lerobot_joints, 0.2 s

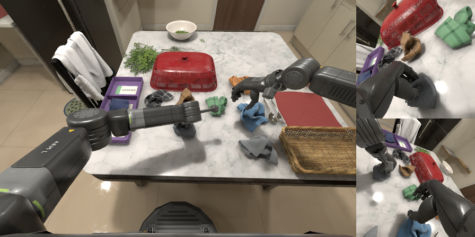R joints 89 62 -99 101 88 -42 -1, 502 -254 179, 0 1 -100, 77 64 1, 44, tips 15 18 124, 21 76 125, 4 77 125, -12 77 122, -27 79 109. L joints 64 6 -91 76 32 -79 93, 502 -38 22, -9 -3 -100, -97 -24 9, 16, tips 15 -32 124, 21 -62 126, 4 -65 125, -12 -63 122, -28 -64 109. Torso joints 320. Base. Head 0 52. Camera 78 -2 643, 60 0 -80, 0 -100 0
{"right_j1.pos": 89.2, "right_j2.pos": 62.2, "right_j3.pos": -99.0, "right_j4.pos": 101.0, "right_j5.pos": 87.6, "right_j6.pos": -42.2, "right_j7.pos": -1.0, "right_grip.pos": 45, "right_thumb_x.pos": 14.9, "right_thumb_y.pos": 17.8, "right_thumb_z.pos": 124.2, "right_index_x.pos": 20.9, "right_index_y.pos": 76.3, "right_index_z.pos": 125.3, "right_middle_x.pos": 3.9, "right_middle_y.pos": 76.5, "right_middle_z.pos": 125.3, "right_ring_x.pos": -12.4, "right_ring_y.pos": 76.8, "right_ring_z.pos": 121.7, "right_little_x.pos": -27.5, "right_little_y.pos": 78.8, "right_little_z.pos": 109.3, "left_j1.pos": 63.6, "left_j2.pos": 5.7, "left_j3.pos": -90.9, "left_j4.pos": 75.7, "left_j5.pos": 31.6, "left_j6.pos": -79.5, "left_j7.pos": 92.6, "left_grip.pos": 17, "left_thumb_x.pos": 15.1, "left_thumb_y.pos": -32.1, "left_thumb_z.pos": 124.1, "left_index_x.pos": 20.8, "left_index_y.pos": -62.3, "left_index_z.pos": 125.5, "left_middle_x.pos": 3.9, "left_middle_y.pos": -64.9, "left_middle_z.pos": 125.0, "left_ring_x.pos": -12.3, "left_ring_y.pos": -62.7, "left_ring_z.pos": 121.5, "left_little_x.pos": -28.0, "left_little_y.pos": -64.4, "left_little_z.pos": 109.4, "t1.pos": 319.9, "forward.pos": 0.0, "left.pos": 0.0, "turn_left.pos": 0.0, "pan.pos": 0.0, "tilt.pos": 51.9}

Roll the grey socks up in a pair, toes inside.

{"right_j1.pos": 89.2, "right_j2.pos": 62.2, "right_j3.pos": -99.0, "right_j4.pos": 101.0, "right_j5.pos": 87.6, "right_j6.pos": -42.2, "right_j7.pos": -1.0, "right_grip.pos": 45, "right_thumb_x.pos": 15.0, "right_thumb_y.pos": 17.5, "right_thumb_z.pos": 124.2, "right_index_x.pos": 20.9, "right_index_y.pos": 75.6, "right_index_z.pos": 125.3, "right_middle_x.pos": 3.9, "right_middle_y.pos": 76.6, "right_middle_z.pos": 125.3, "right_ring_x.pos": -12.3, "right_ring_y.pos": 76.2, "right_ring_z.pos": 121.7, "right_little_x.pos": -27.3, "right_little_y.pos": 78.1, "right_little_z.pos": 109.3, "left_j1.pos": 63.5, "left_j2.pos": 5.7, "left_j3.pos": -91.0, "left_j4.pos": 76.3, "left_j5.pos": 31.5, "left_j6.pos": -79.9, "left_j7.pos": 92.9, "left_grip.pos": 11, "left_thumb_x.pos": 15.1, "left_thumb_y.pos": -35.1, "left_thumb_z.pos": 124.1, "left_index_x.pos": 20.8, "left_index_y.pos": -58.3, "left_index_z.pos": 125.6, "left_middle_x.pos": 3.9, "left_middle_y.pos": -61.7, "left_middle_z.pos": 125.0, "left_ring_x.pos": -12.3, "left_ring_y.pos": -58.7, "left_ring_z.pos": 121.5, "left_little_x.pos": -28.0, "left_little_y.pos": -60.4, "left_little_z.pos": 109.4, "t1.pos": 319.8, "forward.pos": -0.2, "left.pos": 0.2, "turn_left.pos": 0.0, "pan.pos": -0.1, "tilt.pos": 51.8}
